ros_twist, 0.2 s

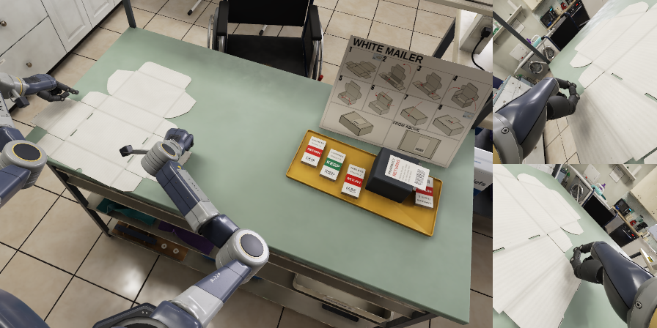R 608 62 870, 17 5 -98, 95 26 18, 0, tips 33 78 94, 28 106 124, 5 40 64, -10 37 59, -22 38 55. L 630 514 869, 17 -5 -98, -95 25 -17, 0, tips 33 -78 95, 28 -107 124, 6 -40 64, -10 -38 58, -22 -37 55. Base. Camera 118 -330 1753, 51 17 -84, 38 -92 4

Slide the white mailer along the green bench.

right_twist: {linear: {x: 0.000, y: 0.002, z: -0.025}, angular: {x: 0.00, y: 0.00, z: 0.00}}
right_gripper: {position: 0.000}
right_thumb: {thumb_x: 0.000, thumb_y: 0.000, thumb_z: 0.000}
right_index: {index_x: 0.000, index_y: 0.000, index_z: 0.000}
right_middle: {middle_x: 0.000, middle_y: 0.000, middle_z: 0.000}
right_ring: {ring_x: 0.000, ring_y: 0.000, ring_z: 0.000}
right_little: {little_x: 0.000, little_y: 0.000, little_z: 0.000}
left_twist: {linear: {x: 0.001, y: 0.002, z: -0.024}, angular: {x: 0.00, y: 0.00, z: 0.00}}
left_gripper: {position: 0.000}
left_thumb: {thumb_x: 0.000, thumb_y: 0.000, thumb_z: 0.000}
left_index: {index_x: 0.000, index_y: 0.000, index_z: 0.000}
left_middle: {middle_x: 0.000, middle_y: 0.000, middle_z: 0.000}
left_ring: {ring_x: 0.000, ring_y: 0.000, ring_z: 0.000}
left_little: {little_x: 0.000, little_y: 0.000, little_z: 0.000}
cmd_vel: {linear: {x: 0.000, y: 0.000}, angular: {z: 0.00}}
